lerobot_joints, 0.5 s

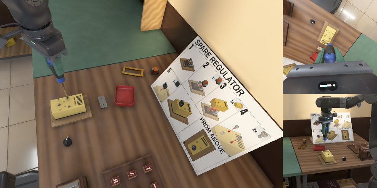R joints 46 20 75 0 85 8, 334 -375 970, 0 0 -100, 80 60 0, 32. Torso joints 274. Camera -70 -470 1363, 52 -27 -81, -30 -95 12
{"j1.pos": 45.7, "j2.pos": 20.5, "j3.pos": 74.6, "j4.pos": 0.0, "j5.pos": 84.6, "j6.pos": 7.6, "grip.pos": 29, "t1.pos": 274.1}

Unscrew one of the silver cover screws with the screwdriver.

{"j1.pos": 45.3, "j2.pos": 20.5, "j3.pos": 74.7, "j4.pos": -0.3, "j5.pos": 84.7, "j6.pos": -57.7, "grip.pos": 20, "t1.pos": 274.0}
